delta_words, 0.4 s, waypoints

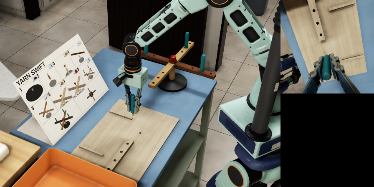R -21 1033 1225, 0 100 0, -89 1 46, 16. Base. Camera 1191, 0 62 79, 100 -1 0

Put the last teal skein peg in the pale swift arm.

R right 56 up 27 away 125 close 16 B500500500
